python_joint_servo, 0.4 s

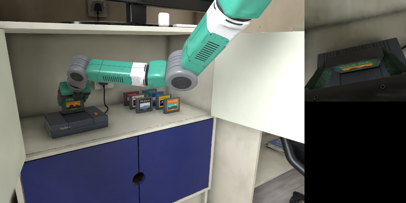R joints 13 46 -70 77 4 -65 58, 656 245 697, 74 4 -67, 5 -100 0, 89. Torso joints 14. Base. Camera -284 405 941, 83 -49 -27, -51 -86 0
arm.servo_j([0.228, 0.800, -1.223, 1.336, 0.062, -1.141, 1.009])
arm.gripper.move(0.089)
torso.move(0.014)
base.move(0.000, 0.000, 0.000)

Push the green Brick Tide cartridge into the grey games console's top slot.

arm.servo_j([0.223, 0.789, -1.225, 1.312, 0.049, -1.115, 1.015])
arm.gripper.move(0.079)
